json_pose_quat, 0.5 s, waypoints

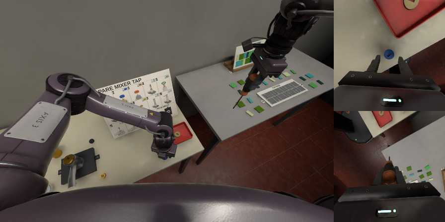R 500 -323 383, 0 0 -100, 100 2 0, 29. L 332 11 47, 0 -1 -100, -26 -97 0, 52. Base. Head 0 55. Camera 128 -2 734, 57 0 -82, 0 -100 0
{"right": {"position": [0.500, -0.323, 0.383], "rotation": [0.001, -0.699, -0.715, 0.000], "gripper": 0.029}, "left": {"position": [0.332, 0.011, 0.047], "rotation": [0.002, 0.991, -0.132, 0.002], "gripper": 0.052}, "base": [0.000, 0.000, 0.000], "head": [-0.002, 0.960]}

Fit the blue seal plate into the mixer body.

{"right": {"position": [0.501, -0.323, 0.383], "gripper": 0.000}, "left": {"position": [0.326, 0.014, 0.042], "rotation": [0.003, 0.992, -0.127, 0.000]}}
